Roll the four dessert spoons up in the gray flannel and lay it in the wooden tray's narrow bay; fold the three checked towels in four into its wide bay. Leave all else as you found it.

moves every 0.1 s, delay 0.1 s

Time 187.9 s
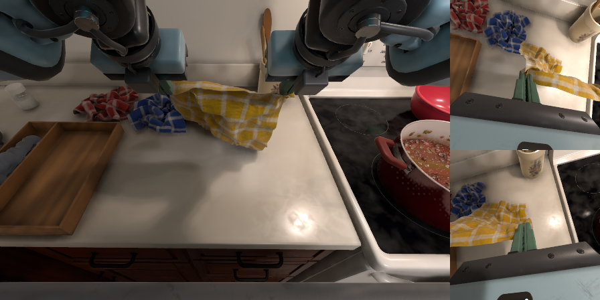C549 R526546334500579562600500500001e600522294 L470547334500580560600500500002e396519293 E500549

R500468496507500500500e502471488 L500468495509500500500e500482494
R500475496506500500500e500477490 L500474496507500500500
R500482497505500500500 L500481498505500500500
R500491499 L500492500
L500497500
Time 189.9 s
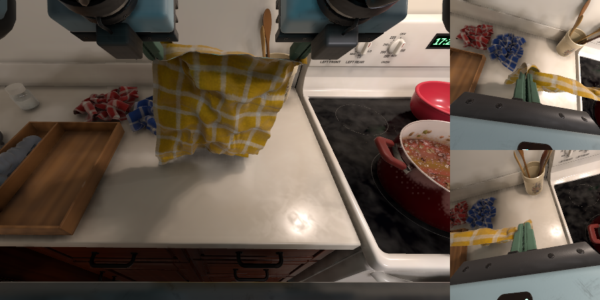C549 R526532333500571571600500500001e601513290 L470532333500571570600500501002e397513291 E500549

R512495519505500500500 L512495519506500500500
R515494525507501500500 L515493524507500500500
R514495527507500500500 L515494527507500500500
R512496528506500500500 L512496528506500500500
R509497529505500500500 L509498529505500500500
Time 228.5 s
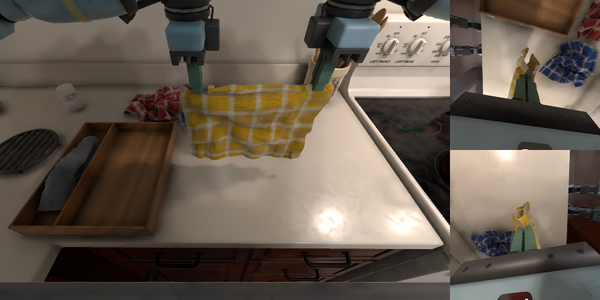C549 R541554338500600505500505400002e602517291 L483554337500600505500495600002e417516300 E500549

R500507527515500500500 L500506528515500500500
R501507529516500500500 L500506530516500501500
R501508528515500500500 L500507528516500501500
R500513518511500500500 L500512517511500500500
R500519506506500500500 L500519505506500500500
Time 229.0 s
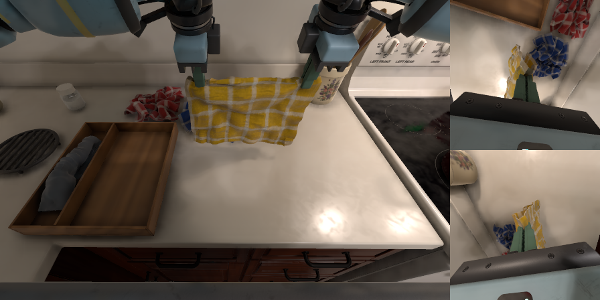C549 R541557351499596529500529404002e603519291 L483557350500596529500471596002e416516300 E500549

R500524495 L500523495501500500500
R501525487498500500500 L500525487498500500500
R501524481496500500500e507506497 L500524481497500500500
R500522478496500499500 L499523478496500500500
R500522477496500499500 L499522477495499500500
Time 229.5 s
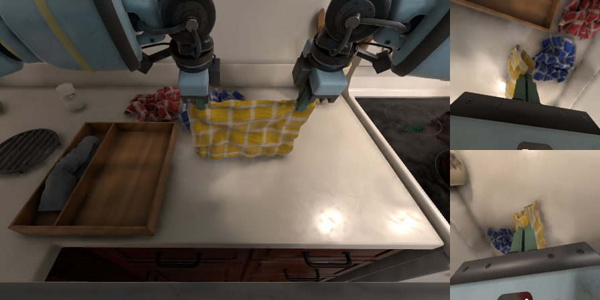C549 R541571344500596528500528404002e608525290 L484571343500596528500472596002e412523301 E500549

R501522477496500500500 L499521477495499500500
R501522477496500500500 L500522477496500501500
R501521477495500500500 L500522477496500501500e496506500
R501521477495500500500 L499521477495500500500
R501521477496500500500 L499521477495500500500
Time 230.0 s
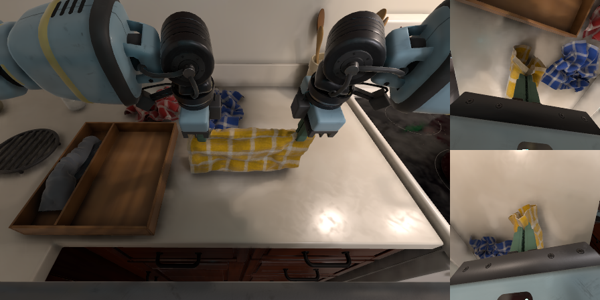C549 R541583331500598520500520402002e612530288 L484583331500598520499480598002e409528301 E500549

R500522477496500500500 L499522477496500500500
R500521478496500500500 L499521478496500500500
R501522478495500500500 L499521478496500500500
R501522477495500499500 L500522477495500501500
R501521477496500499500 L500521477495500501500
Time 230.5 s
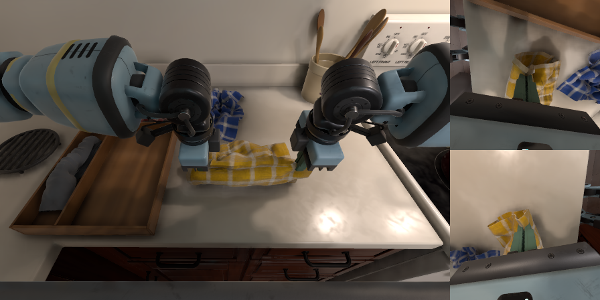C549 R541594320499599513500513401002e614535287 L484594319500599513499487599002e408533302 E500549

R501521477496500500500e503506498 L499521477496500500500
R501522477495500500500 L499521477496500500500
R501521478496500500500 L499521477495500500500e501510501
R501521477496501499500 L500522477495500500500
R501520478495500499500 L500521478496500501500
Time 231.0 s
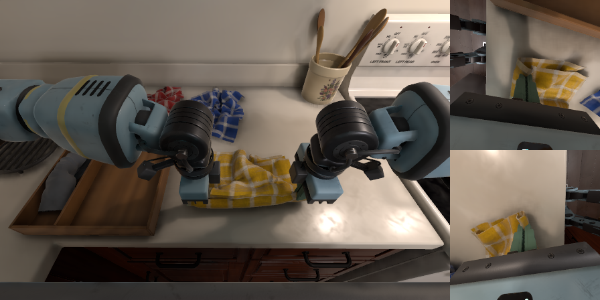C549 R541606306499600505501505400002e616539286 L484606306500600504499496600002e408539302 E500549

R501516482496500500500 L499517482497500501500
R501512487498500500500 L499512488498500500500
R501507494 L499506493
L499502498499500501500
hold
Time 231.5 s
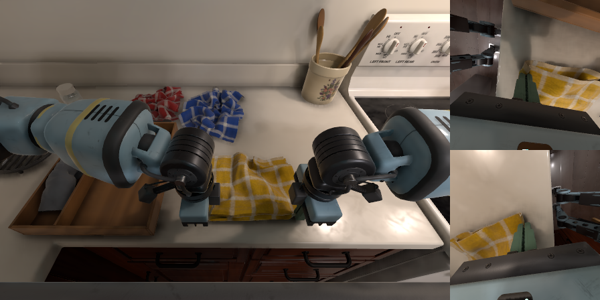C549 R541612299499600501501501400002e616544286 L484612299500600500499500600002e408544303 E500549

hold
R501500499499500500508 L501500499500500500508
R502500498499500500516 L501500498500500500516
R501499497500500499500 L501499498
R500497497 L501497497500500500518
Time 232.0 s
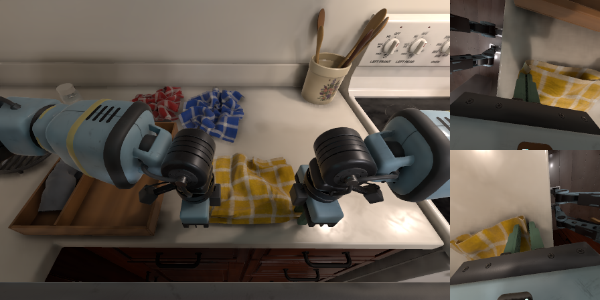C549 R542612298500600500500500400018e617544285 L484612298500600500499500600002e408544303 E500549

R500494496 L500494496
R500490495500500500504 L500490495500500500520
R500482496 L501482496
R500477499 L501477498
R500485500 L500485500
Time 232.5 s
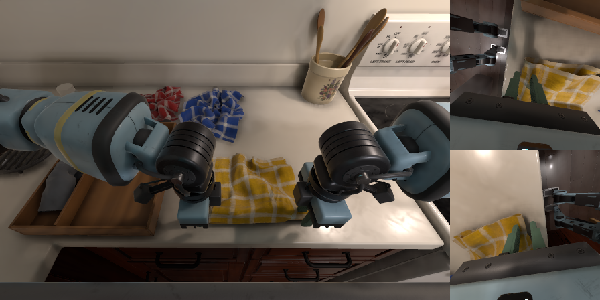C549 R542606296500600500500500400022e617541285 L484606296500600500499500600022e408541303 E500549

R500495500 L499495500
hold
R500500500
L500499501
R502498500500497500500 L499496505500497500500
R504495501500492500504 L497493510500492500505
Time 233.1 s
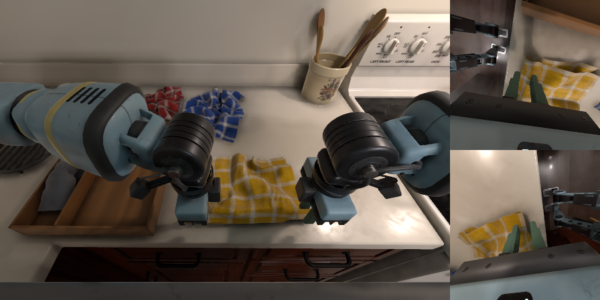C549 R542603296500600500501500400022e618539284 L484603296500600500499500600022e408539302 E500549

R507492502500488500500e506493494 L495488516500488500500
R509491503500485500507e507492492 L494485521500485500500
R509491503500483500500 L494484523500483501500
R508491503500483500508 L494486523500483501503
R507494502499483500500 L496490522500483500500
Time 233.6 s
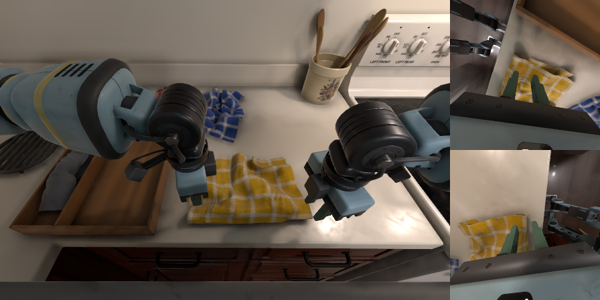C549 R546599298500600500528500404030e621537280 L481596307500600500472500596030e405535301 E500549

R505496502500483500500 L498492522501483500500
R504498503500483500500 L500496522500483500500e503495501
R504499503500484500500 L502499522500484500500
R504500503500484500500 L502500522500484500500
R503500503500483500500e501497498 L502499522501483500500
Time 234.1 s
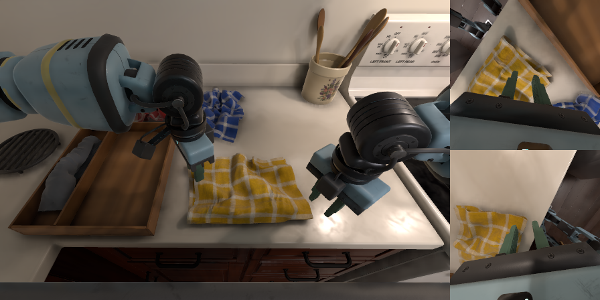C549 R548597299500600500554500416030e623537279 L480593318500600499446501584030e406533301 E500549

R503500502500483500500 L502499522501483500500
R503500502500483500500 L501499522500483500500
R503501502500483500500 L501500522500483500500
R503500503500483500500 L502499522500484500500
R503500503500484500500 L502499522500484500500
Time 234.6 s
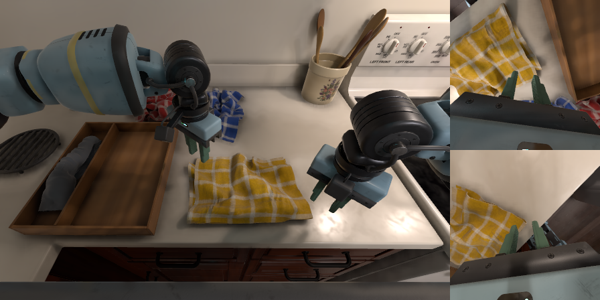C549 R550597300500600500581500441030e624537277 L481593332500600500419500559030e411534303 E500549

R503500502500484500500 L502500522501483500500
R503500502500483500500 L502500522501483500500
R503500502500484500500 L502499521500484500500
R502500502500487500500 L501499517500487500500
R502500502500491500500 L501500512500491500500
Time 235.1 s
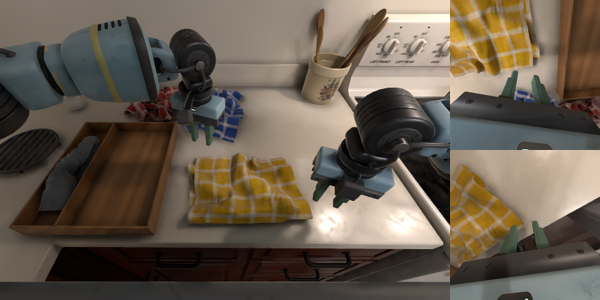C549 R552597302500600500595500468030e625538276 L482592344500600499405500531030e417534304 E500549

R501500501500495500500 L501500506501495500500
L500500502
hold
hold
hold
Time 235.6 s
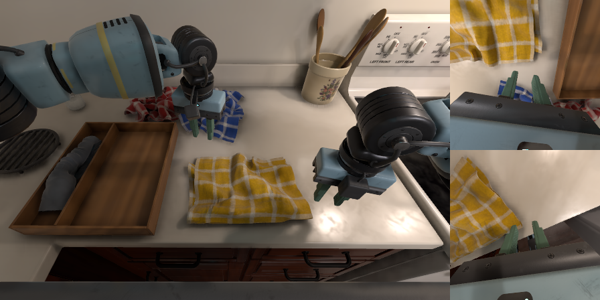C549 R552597302500600500597500475030e625538276 L482592346500600500403500525030e418534305 E500549

hold
R493500500500498500500e495496506 L505501498499498500500
R484501500500496500500e489495513 L511503496499496500500
R476502500500494500500 L518505495499494500500
R470502499501492500500 L522506494500492500500
R467503499501491500500 L524508492499491500500
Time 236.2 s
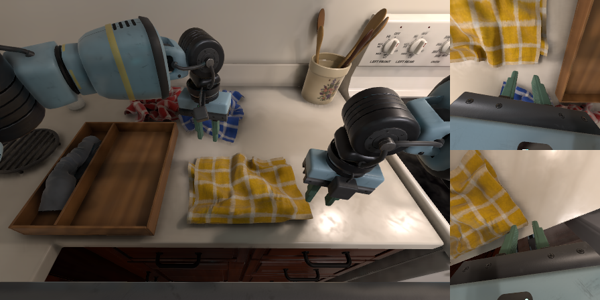C549 R546598302500600500598500480030e620537281 L487593345500600499402500520030e421535305 E500549

R467503500501492500500 L524506492499491500500
R467503500501492500500 L524506492499492500500
R467502499501491500500e468497521 L524507492499492500500
R467502499501491500500e469497519 L524508492499491500500
R467503500501491501500e469500516 L524508492500491500503
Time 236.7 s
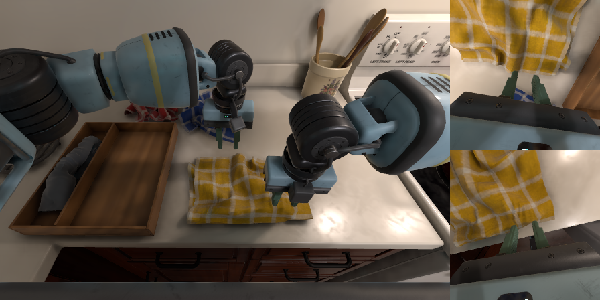C549 R526599301500600502600500498030e600536296 L501597340500600497400500502030e434537307 E500549

R471507500501492501500 L521510493500493500500
R478512500501494500500 L516514495500494500500
R487522499500497500500 L509524497
R495527500 L504528499500499500500
R500525501 L501525500
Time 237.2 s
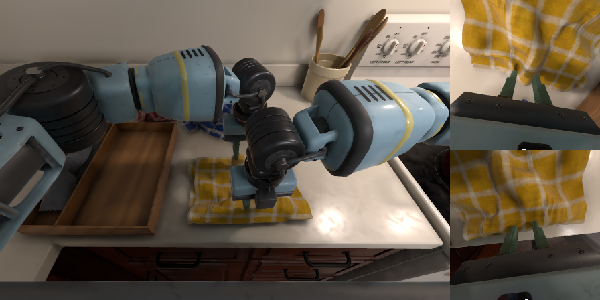C549 R514606301500600503600500509030e590540302 L510605337500600497400500491033e441541307 E500549

R501518500 L500517500
R500509499 L500509500500500500497
R500503500 L500505500
hold
R500500500
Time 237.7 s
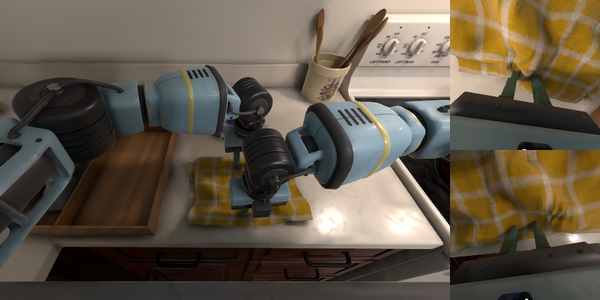C549 R514614301500600503600500509030e590545302 L510614337500600496400500490030e442546307 E500549

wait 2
L500500500500500500503
hold
R500501500 L500501500500500500497
R500502500 L500503500
R500503500 L500504500
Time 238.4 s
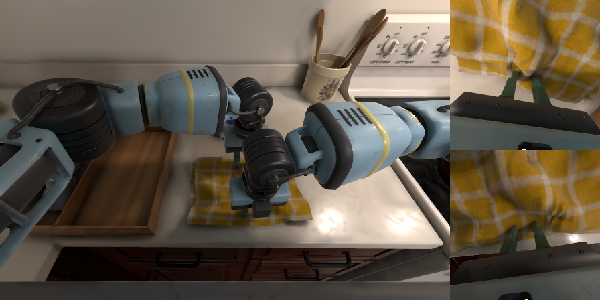C549 R514614301500600503600500509030e590545302 L510614337500600497400500490030e442546307 E500549

R500503500500500500497 L499504500500500500497
R499503500500500500496
R498503500500500500505 L497504500499500501497
hold
R498503500500500500497 L496503500500500501497
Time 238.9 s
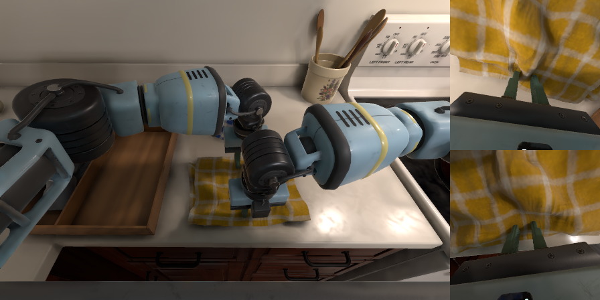C549 R513614301499600504600500509025e589545302 L510614337501600496400501491025e441546307 E500549

L496503500
R497502500500500500496 L496504500500500501496
L496503500
R498502500500500500496 L496503500499500501496
R498502500 L496503500
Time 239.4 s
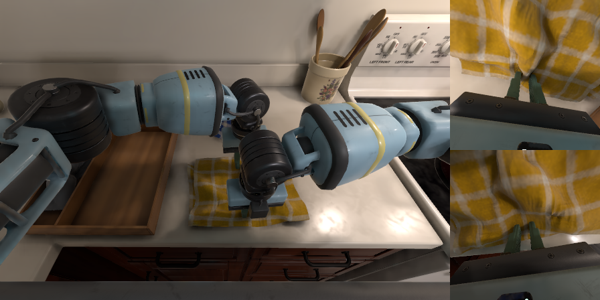C549 R512614301499600504600500509014e589546302 L509614337501600497400501491015e440546307 E500549

R498502501500500500496 L496504500500500501496
R497503501 L496504500
R498502500500500500497 L496503500500500500497
R498502500 L496503500
R498502500500500500497 L497503500499499501497
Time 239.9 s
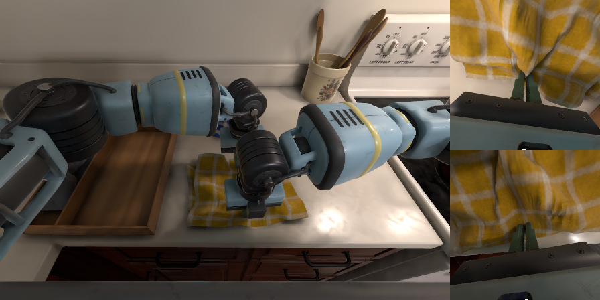C549 R511614301499600504600500510006e587546303 L508614337501600497400501491007e438546307 E500549

R498503500 L497504500
R498503500 L497503500
R497502500 L496503500
L496504500
hold
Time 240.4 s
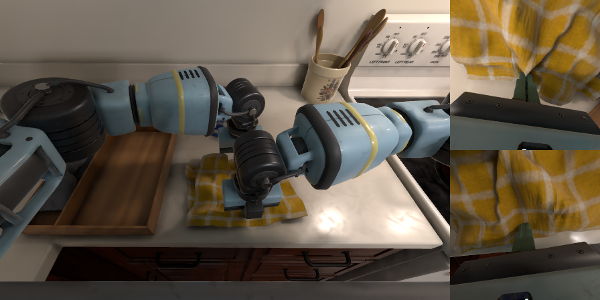C549 R510614301499600504600500510000e586546303 L507614337501600496400501490002e438546307 E500549

hold
hold
R499500501500500499512 L498501500500500501510
R499496501500500499528 L497498499500500501526
R500492501500499500500 L496493499500499501500
R500489501500498500530 L496489499500498501525
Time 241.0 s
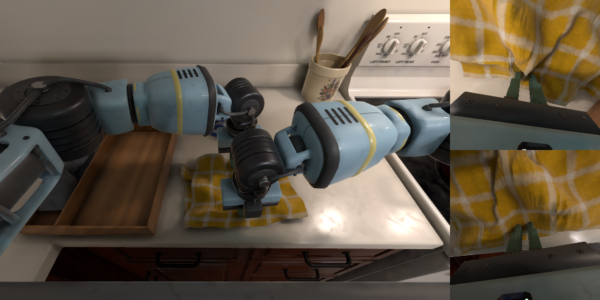C549 R510613301500600504600500510020e586545303 L506613336500600497400500490026e437545307 E500549

R500488501500496500500 L496488498499496500500
R500490501500496500508 L496491497499496500508
R500498502499496500500 L495499497500496500500
R500507502499496500500 L496507498500496500500
R500512501500498500500 L498512499
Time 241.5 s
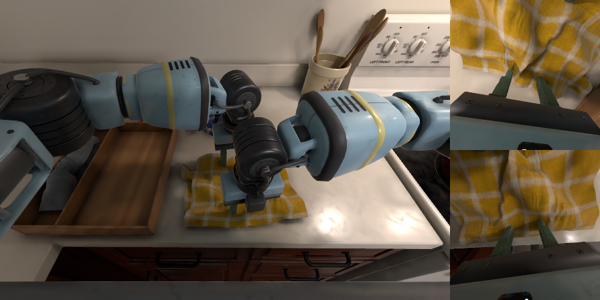C549 R510609302500600503599500517050e586543303 L504610335500600496401500483050e434543307 E500549

R500513500 L500512500
R500511500 L500511500
R500507500 L500508499
R500504500 L500504499
hold
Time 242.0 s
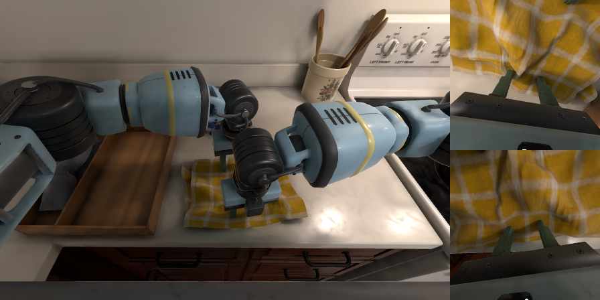C549 R510614302500600503598500518050e586546303 L503614335501600497402500482050e434545307 E500549

hold
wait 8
L500500499
L501497499499501501510
L503493500
L504491501500502501514
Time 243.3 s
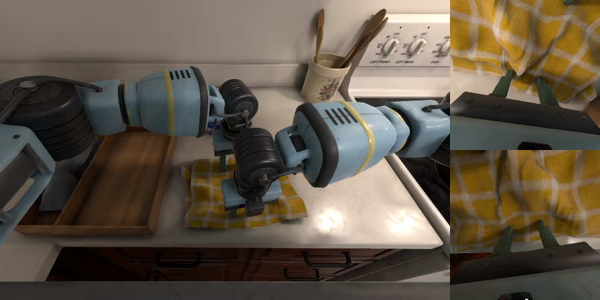C549 R510614302499600503598500518050e586546303 L504613335500600496402500483059e434545307 E500549

L505498501500503501500
L504507501500503500500
L502510501
L501508501
L500504500
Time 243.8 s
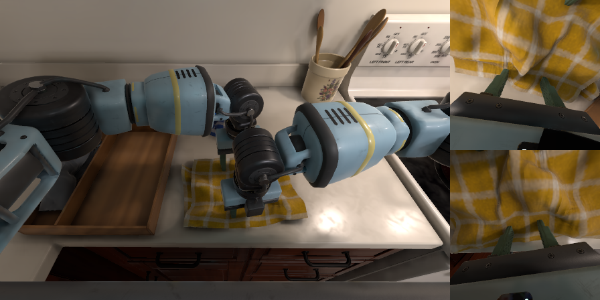C549 R510614302499600503598500518050e586546303 L506614336500600496401499486066e437546307 E500549

hold
hold
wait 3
L499502500
L499502500500501501506
hold
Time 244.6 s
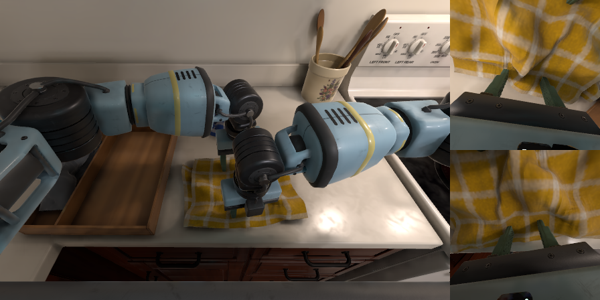C549 R510614302499600503598500518050e586546303 L506614336500600497401500486067e436546307 E500549

L499501500499500501506
L498501499
L498502499500500501506
hold
L498502500500500500506
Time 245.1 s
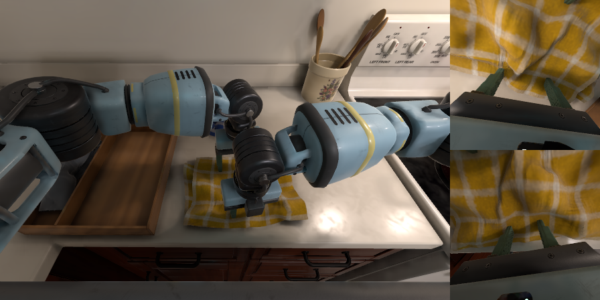C549 R510614302499600503598500518050e586546303 L505614335500600497401499487084e436546307 E500549

L497502500
L497502500499500501506
hold
L498502500500500501506
L497502500
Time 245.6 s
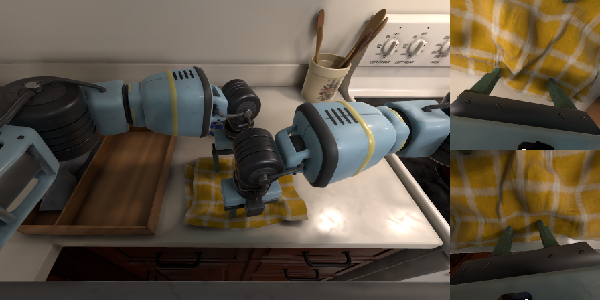C549 R510614302499600503598500518050e586546303 L504614335500600497401500487102e435546307 E500549

hold
hold
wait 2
L498499500499499501497
L498495500499500501490
L500491500
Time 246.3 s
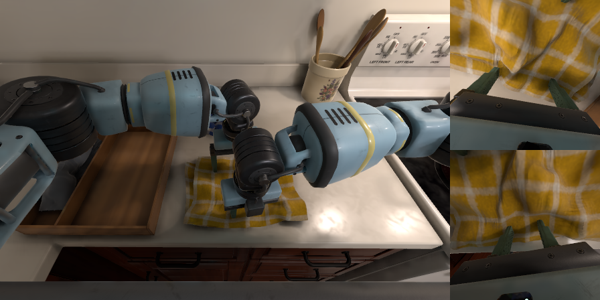C549 R510614302499600503598500518050e586546303 L504613335500600496401499487093e434545307 E500549

L503490499500501500490
L507493498500504500468
L510496498500506500462
L509498499500505500500
L507499499500504499500
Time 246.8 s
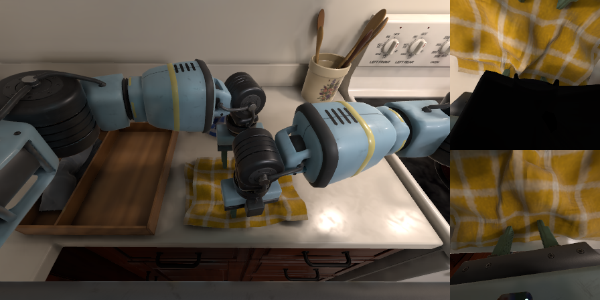C549 R510614302499600503598500518050e586546303 L507609335499600496400499493047e438543307 E500549

L504500499
L501500500499501500500
hold
L500501500500500500500
hold
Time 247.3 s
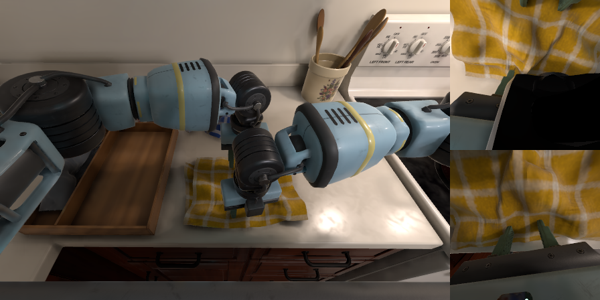C549 R510614302499600503598500518050e586546303 L508609334500600496400500496044e438544307 E500549

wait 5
L499500501
hold
hold
hold
L500503500
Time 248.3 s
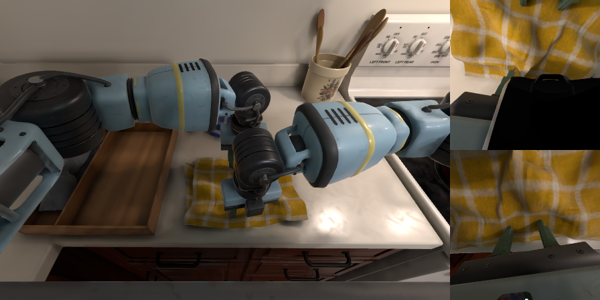C549 R510614302499600503598500518050e586546303 L508609334500600496400500496044e438544307 E500549

L500506500
L500509500
L500510500
L500509500
L500507501
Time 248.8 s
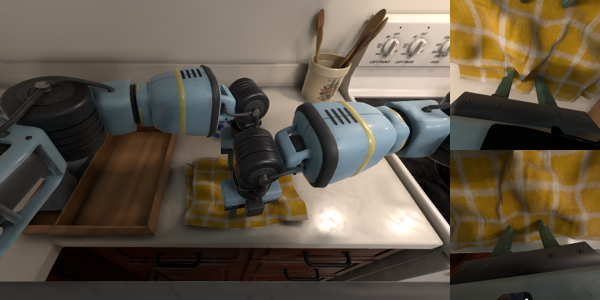C549 R510614302499600503598500518050e586546303 L508613334500600496400500496044e438546307 E500549

hold
L500502500
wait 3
R500503500500500500500 L500503500
R500503500500500501500
L500504500
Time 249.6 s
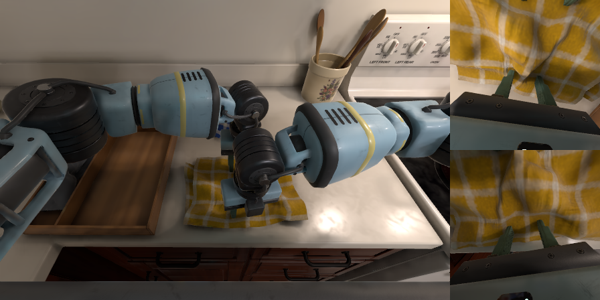C549 R510614302499600503598501518050e586546303 L508614335500600496400500496044e438546307 E500549

hold
hold
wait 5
L500503500500500499500
L500503500500500498500
R500502500 L499504500
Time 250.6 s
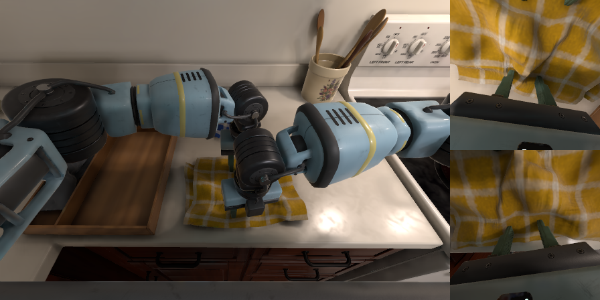C549 R510614302499600503598501518050e586546303 L508614335502600497400502496044e437546307 E500549

hold
hold
hold
R500503500 L500503500499500501500
R500503500499500501500 L500504500
hold
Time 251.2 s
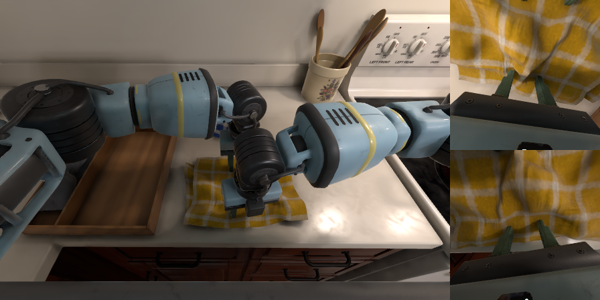C549 R510614302498600503598501518050e586546303 L508614335502600496400502496044e438547307 E500549

hold
hold
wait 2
R500503500500500500496 L499504500500500501496
hold
R499503500500500501495 L498504500499500500496
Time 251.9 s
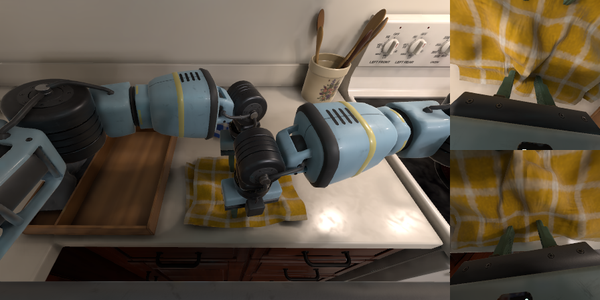C549 R510614302499600503598501518046e586546303 L508614335502600497400501496040e438546307 E500549

R498503500 L497504500
R498503501500500501495 L497504500499500501496
R498503501 L497504500
R498503500500500500494 L497504500500500501495
R498503500
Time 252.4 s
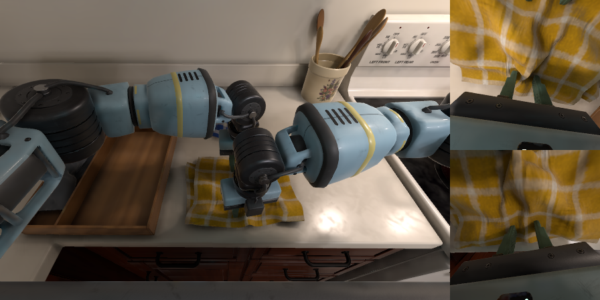C549 R509614302498600503598501518031e586546303 L508614335502600496400502496028e437547307 E500549

R498502500500500501495 L497504500499500501496
R498503501 L497504500
R498503501500500500495 L497504500500500500495
hold
R498502500499500500495 L497504500499500501496
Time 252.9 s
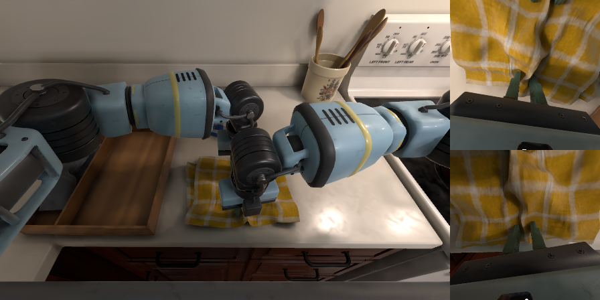C549 R508614302498600503598501518022e585546304 L507614335502600497400502496020e436546307 E500549

L497504500
R499503500500500501495 L497505500500499501495
R498503500 L496504500
R498503500500500500496 L496504500499500501496
R498503500
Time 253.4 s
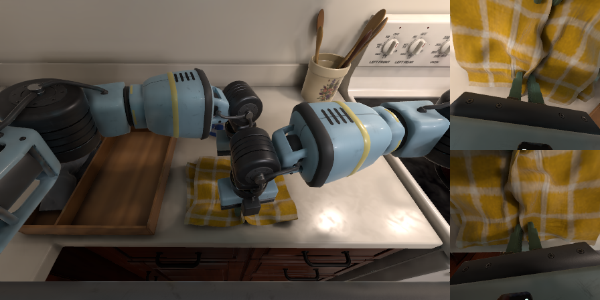C549 R507614302498600503598502518009e585547304 L506614334502600496400502496009e435546307 E500549

R498503500500500500495 L497504501
hold
L497505501
hold
R499503499 L497504500
R499503499499500500490
hold
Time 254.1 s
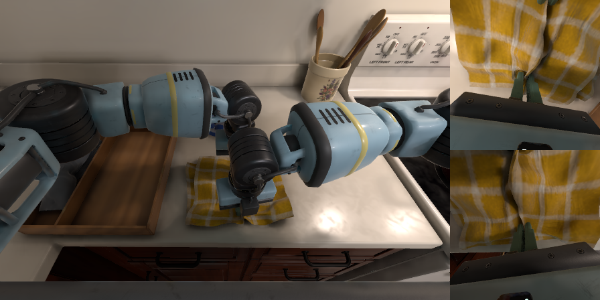C549 R507614302498600503598502518002e584547304 L505614334502600496400502496009e435546307 E500549

hold
R500502500500504500500 L498504501500500501500
R500501500500508499500 L498503501
R500500499500509499500 L498502501500500502500
R500500499500508499500
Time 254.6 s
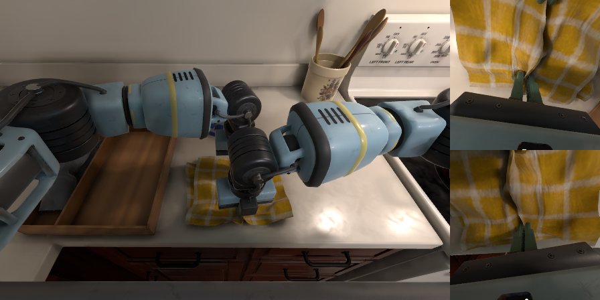C549 R507614302499600503599501510002e583547304 L505614334501600496400501496008e435546307 E500549

R500500500500505499500 L499502500
R500500500500502500500
hold
hold
hold
